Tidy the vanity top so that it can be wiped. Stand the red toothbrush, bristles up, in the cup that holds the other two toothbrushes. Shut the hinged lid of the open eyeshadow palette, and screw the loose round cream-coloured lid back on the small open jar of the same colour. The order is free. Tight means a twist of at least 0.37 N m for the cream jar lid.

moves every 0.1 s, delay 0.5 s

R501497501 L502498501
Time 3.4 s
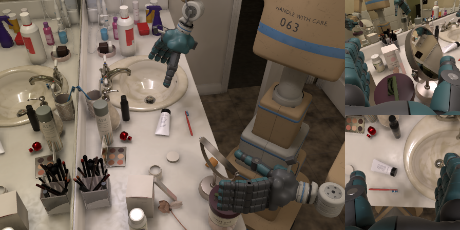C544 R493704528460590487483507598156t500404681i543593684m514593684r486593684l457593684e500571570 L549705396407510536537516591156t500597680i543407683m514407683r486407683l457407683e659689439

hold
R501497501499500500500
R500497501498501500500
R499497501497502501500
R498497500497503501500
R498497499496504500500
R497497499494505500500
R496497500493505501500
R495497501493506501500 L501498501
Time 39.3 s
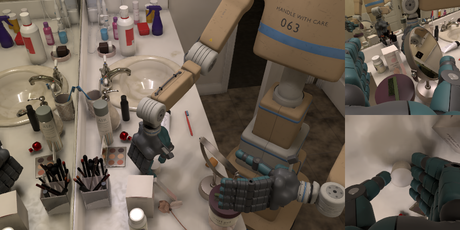C544 R485747440500600500419500441040t500462679i543528684m514528684r486528684l457528684e529678511 L550704397407509537538520590156t500596680i543407684m514407684r486407684l457407684e660690440

R512451502493499496500 L520470514481503516500t500490500i500511500m500511500r500511500l500511500
R518448505486498493500 L521469515481503516500t500490500i500511500m500511500r500511500l500511500
R524446508480496491500 L521469516481502516500t500490500i500511500m500511500r500511500l500511500
R528447510478495490500 L521469516481501516500t500490500i500511500m500511500r500511500l500511500
R530447509477495490500 L521469515481501516500t500490500i500511500m500511500r500511500l500511500
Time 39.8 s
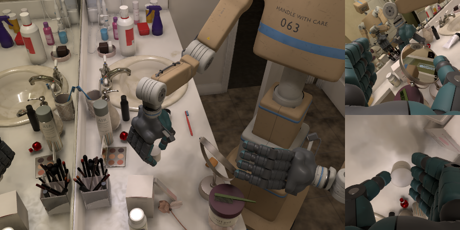C544 R486726440500600498419499441040t500462679i543528684m514528684r486528684l457528684e526677512 L561689405409501541534559574129t500580681i543425684m514425684r486425684l457425684e669693444

R530448508477495490500 L520471515481501517500t500490500i500511500m500511500r500511500l500511500
R532449508477496489500 L519474516480500518500t500490500i500512500m500512500r500512500l500512500
R536454508477496488500 L515481520481500518500t500490500i500510500m500510500r500510500l500510500
R541461509480497485500 L511488524483500518500t500490500i500505500m500505500r500505500l500505500
R544471510488499478500 L504498526488500515500t500489500i500503500m500503500r500503500l500503500
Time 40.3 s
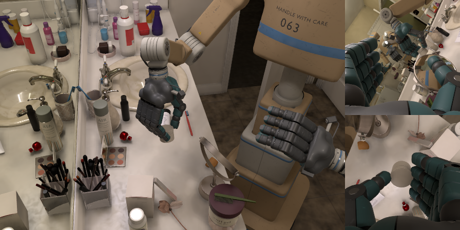C544 R498698442513594468422490438040t500462679i543528684m514528684r486528684l457528684e518678527 L572672413411491545514588545100t500568681i543442684m514442684r486442684l457442684e680694447

R546481509496501471500 L499507525493501512500t500501500
R549488507501500467500 L496513524495502509500t500491499i500506499m500506499r500506499l500506499
R551492507503499467500 L494516522496501508500t500498500i500501500m500501500r500501500l500501500
R553494508505498467500 L494517522496501508500t500496500
R552494509506497469500 L495516521496501507500t500494499i500501500m500501500r500501500l500501500
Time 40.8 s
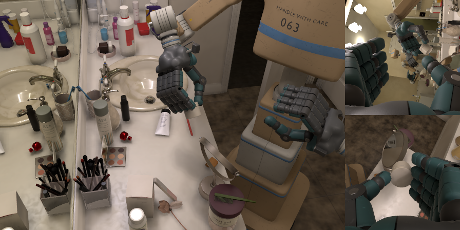C544 R517675447534571438423483439040t500462679i543528684m514528684r486528684l457528684e508674553 L579663424415481550484598511074t500555681i543455684m514455684r486455684l457455684e687695451

R543495507506496475500 L496513518497501505500t500497500i500499500m500499500r500499500l500499500
R532496504505496482500 L497509512498500504500
R517497502503498490500 L499504506t500499500
hold
hold
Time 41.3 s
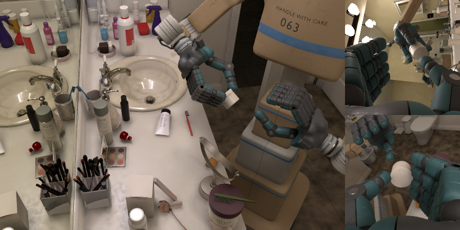C544 R544669451568544441427531439040t500462679i543528684m514528684r486528684l457528684e516681559 L576670436420471553467594502066t500549681i543457684m514457684r486457684l457457684e678701466

hold
hold
hold
R502499500 L503498500
R503499500 L503497500
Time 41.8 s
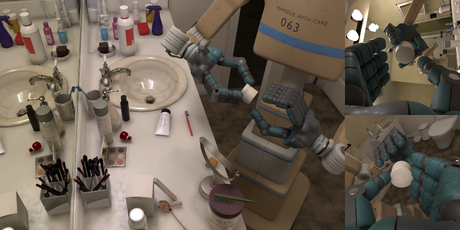C544 R555668453578531446438550440040t500462679i543528684m514528684r486528684l457528684e526688556 L574674441422469554463593500064t500547681i543457684m514457684r486457684l457457684e674702472

R503499500
L502498501
hold
hold
hold
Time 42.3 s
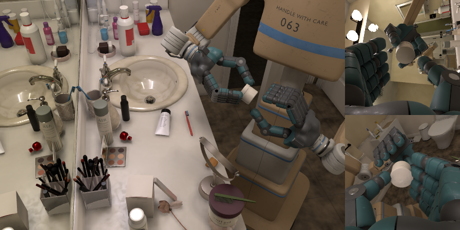C544 R555668453578531446438550439040t500462679i543528684m514528684r486528684l457528684e526688556 L574674440422469554463593500064t500547681i543457684m514457684r486457684l457457684e674702472

hold
hold
hold
hold
L492498505t500495500i500505500m500505500r500505500l500505500
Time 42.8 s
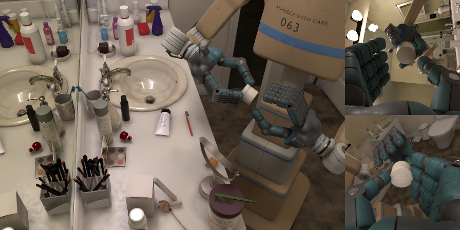C544 R555668453578531446438550439040t500462679i543528684m514528684r486528684l457528684e527689556 L575674441422469554463593500064t500547681i543457684m514457684r486457684l457457684e674702472

L483497509
L481495511t500495500i500505500m500505500r500505500l500505500
L486494510t500496499i500502499m500502499r500502499l500502499
L492494508t500487497i500505499m500505499r500505499l500505499
L496496505t500497500i500502500m500502500r500502500l500502500
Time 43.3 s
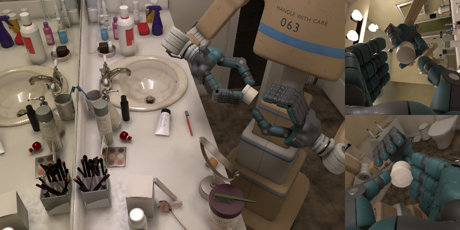C544 R555668453578531446438550440040t500462679i543528684m514528684r486528684l457528684e527689556 L574674441422469554463593500064t500547681i543457684m514457684r486457684l457457684e674702472

Lt500492499i500504500m500504500r500504500l500504500
Lt500503501i500499500m500499500r500499500l500499500
Li500498500m500498500r500498500l500498500
Lt500504501
Lt500503500
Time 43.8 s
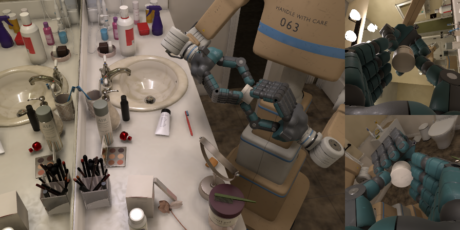C544 R555668453578531446438550439040t500462679i543528684m514528684r486528684l457528684e527689556 L566672445422469554463593500049t500539680i543464683m514464683r486464683l457464683e666702476

L501498501t500499500i500502500m500502500r500502500l500502500
Lt500495500i500504500m500504500r500504500l500504500
Lt500495500i500504500m500504500r500504500l500504500
Lt500499500i500504500m500504500r500504500l500504500
Lt500501500i500504500m500504500r500504500l500504500
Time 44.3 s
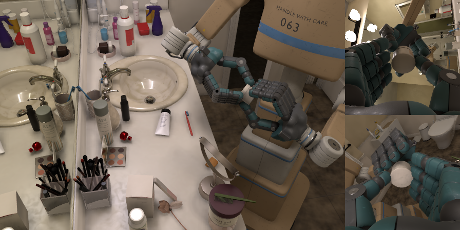C544 R555668453578531446438550439040t500462679i543528684m514528684r486528684l457528684e527689556 L565672446422469554463593500051t500540680i543463683m514463683r486463683l457463683e665702477

L502498500i500504500m500504500r500504500l500504500
Li500504500m500504500r500504500l500504500
Li500504500m500499500r500504500l500504500
Li500504500r500504500l500504500
Li500504500r500504500l500504500
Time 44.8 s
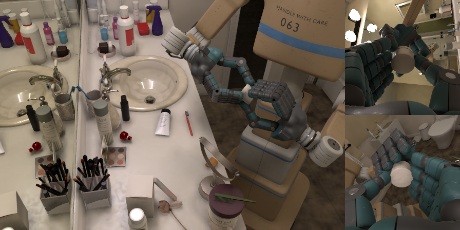C544 R555668453578531446438550439040t500462679i543528684m514528684r486528684l457528684e527689556 L565672446422469554463593500045t500538680i543468683m514468683r486468683l457468683e665702477

Li500504500r500504500l500504500
Li500505500r500505500l500505500
hold
Li500505500r500505500l500505500
Li500505500r500505500l500505500
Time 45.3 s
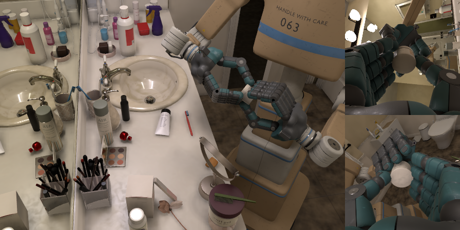C544 R555668453578531446438550440040t500462679i543528684m514528684r486528684l457528684e527689556 L565672446422469554463593500043t500540681i543471683m514471683r486471683l457471683e665702477

hold
Li500506500r500506500l500506500
Lt500499500
hold
Li500506499r500506499l500506499
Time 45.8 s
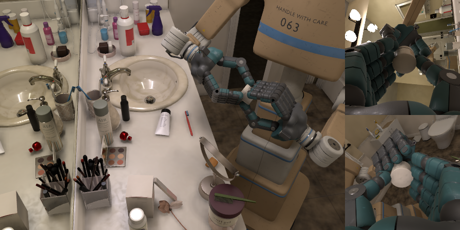C544 R555668453578531446438550440040t500462679i543528684m514528684r486528684l457528684e527689556 L565672446422469554463593500043t500541681i543472684m514472684r486472684l457472684e665702477

Li500507499r500507499l500507499
hold
hold
hold
hold
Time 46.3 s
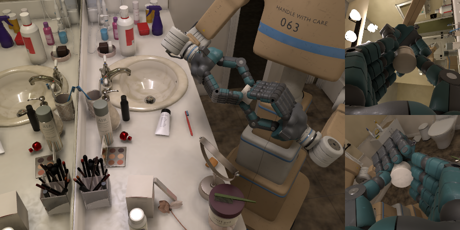C544 R555668453578531446438550440040t500462679i543528684m514528684r486528684l457528684e527689556 L565672446422469554463593500042t500541681i543473684m514473684r486473684l457473684e665702477

Li500502499m500502499r500502499l500502499
Lt500490497i500505498m500505498r500505498l500505498
Lt500479494i500509497m500509497r500509497l500509497
Lt500471491i500513496m500513496r500513496l500513496
Lt500473492
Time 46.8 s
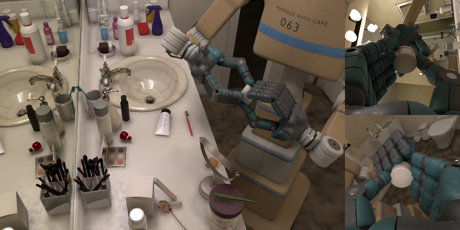C544 R555668453578531446438550440040t500462679i543528684m514528684r486528684l457528684e527689556 L565672446422469554463593500042t500542681i543474684m514474684r486474684l457474684e665702477

hold
hold
hold
R502498501510504492500 L502500501492497505500
R502498501520508485500 L502500501486494509500
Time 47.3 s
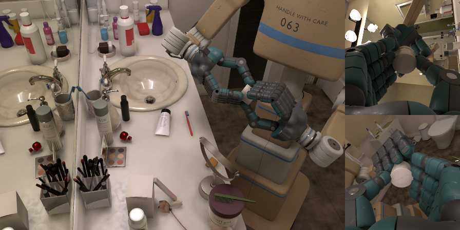C544 R555668453578531446438550439040t500462679i543528684m514528684r486528684l457528684e527689556 L565672446422469554463593500039t500539680i543474684m514474684r486474684l457474684e665702477

R502498501524510483500 L501499500483493511500
R502498502526510482500 L501499500482493512500
R502499502526510481500 L501500500482493513500
R502499502524509482500 L501500500484493512500
R502498501516506489500 L502500500489495508500
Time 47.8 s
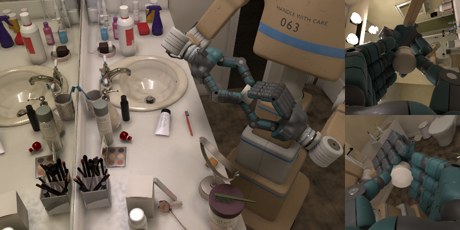C544 R555668453578531446440560447040t500462679i543528684m514528684r486528684l457528684e527689556 L566672446422469554458591493039t500539680i543474684m514474684r486474684l457474684e665702477

R502498501508503495500
hold
L501499500497499501500
hold
hold
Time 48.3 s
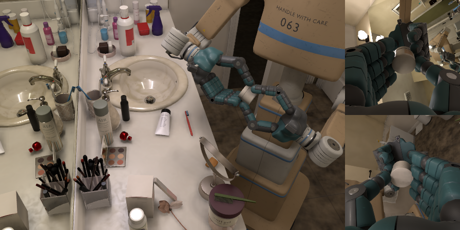C544 R555669453578531446457589488040t500462679i543528684m514528684r486529684l457528684e527689557 L565672446422468554445576465039t500539680i543474684m514474684r486474684l457474684e665702477

hold
hold
hold
hold
hold
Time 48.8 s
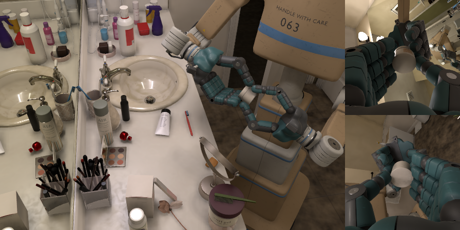C544 R555669453578531446457590491040t500463679i543528684m514528684r486529684l457528684e527689557 L566672446422469554445575464039t500539680i543474684m514474684r486474684l457474684e665702477

hold
hold
hold
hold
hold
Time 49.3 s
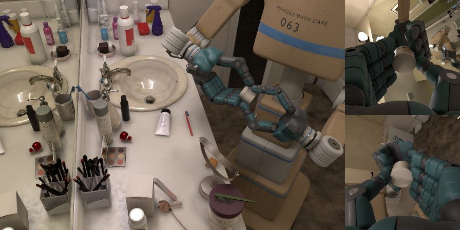C544 R555669453578531446457590491040t500463679i543528684m514528684r486529684l457528684e527689557 L566672446422469554445575464039t500539680i543474684m514474684r486474684l457474684e665702477

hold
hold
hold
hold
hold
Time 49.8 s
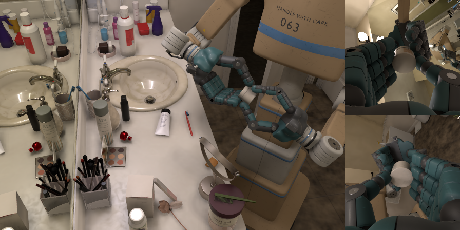C544 R555669453578531446457590491040t500463679i543528684m514528684r486529684l457528684e527689557 L566672446422469554445575464039t500539680i543474684m514474684r486474684l457474684e665702477

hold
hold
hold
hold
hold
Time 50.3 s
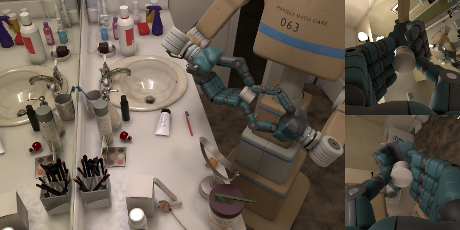C544 R555669453578531446457590491040t500463679i543528684m514528684r486529684l457528684e527689557 L566672446422469554445575464039t500539680i543474684m514474684r486474684l457474684e665702477

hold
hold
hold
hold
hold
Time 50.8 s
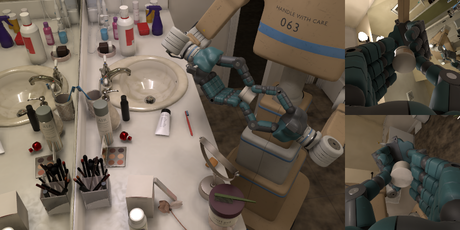C544 R555669453578531446457590491040t500463679i543528684m514528684r486529684l457528684e527689557 L566672446422469554445575464039t500539680i543474684m514474684r486474684l457474684e665702477

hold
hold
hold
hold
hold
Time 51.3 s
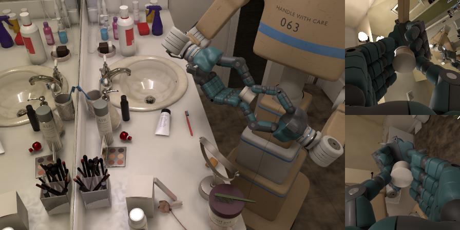C544 R555669453578531446457590491040t500463679i543528684m514528684r486529684l457528684e527689557 L566672446422469554445575464039t500539680i543474684m514474684r486474684l457474684e665702477

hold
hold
R502498501500499500500 L501499500499500500500t500484496i500508498m500508498r500508498l500508498
R502498501498499501500 L501499500501501499500t500497500i500501500m500501500r500501500l500501500
Lt500501500i500499500m500499500r500499500l500499500
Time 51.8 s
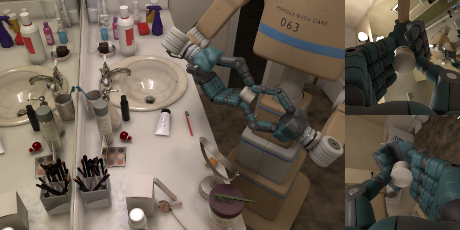C544 R555669453578531446457590491040t500463679i543528684m514528684r486529684l457528684e527689557 L566672446422469554445575464039t500539680i543474684m514474684r486474684l457474684e665702477

Lt500502500i500499500m500499500r500499500l500499500
Lt500502500i500499500m500498500r500499500l500499500
R500498500 L503500500t500503499i500498499m500498499r500498499l500498499
R490499498501503504500 L510502495498499502500t500507500i500491499m500489499r500490499l500491499
R477500496502506510500 L518505489496498503500t500513500i500483499m500480498r500481498l500483499
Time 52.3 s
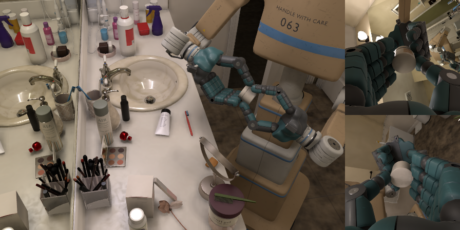C544 R555669453578531446456589488040t500463679i543528684m514528684r486529684l457528684e527689557 L565672446422469554446577466041t500539680i543473684m514473684r486473684l457473684e665702477

R461501494502507518500 L526509481t500519501i500480500m500478500r500479500l500480500
R450502492500508524500 L532513475499499500500t500520500i500481500m500480500r500481500l500481500
R445503490500508528500 L530514472498494495500t500513500m500488500
R445505490501507528500 L525513473497489490500t500506500
R449510491503506527500 L521512474497484486500t500501500
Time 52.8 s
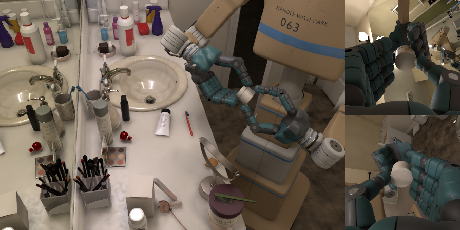C544 R552669453575535444453587490040t500463679i543528684m514528684r486528684l457528684e525688557 L568673444422469554445575463053t500545680i543466684m514466684r486466684l457466684e666702476

R452518492507506525500 L519512473496481484500t500498500
R458529490515507517500 L517513472495481483500t500497500
R462539489523508510500 L516513471495481483500
R467547488526509507500 L513511475496484487500
R471550489526510507500 L510507483498488491500
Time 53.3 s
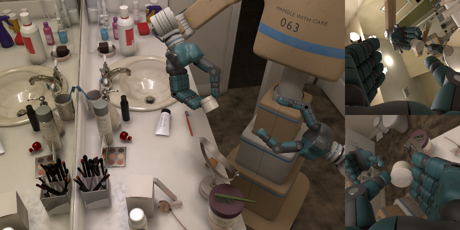C544 R523672447545563437418557500040t500463679i543528684m514528684r486528684l457528684e510675558 L582681430414480546457577454092t500562680i543445684m514445684r486445684l457445684e685700467

R473552491526511508500 L506503492499494495500
R474552493526511509500
R477552493524511509500
R482551494521510509500
R488548496513506507500
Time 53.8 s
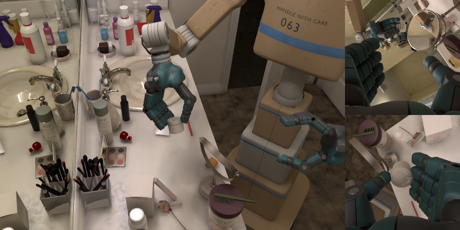C544 R501693442520589459409532525040t500463679i543528684m514528684r486528684l457528684e513676537 L589688416402509517497580440090t500560680i543444684m514444684r486444684l457444684e706695467

R493545499
R497544502
R501542502
R502534502500500501500
R502524501
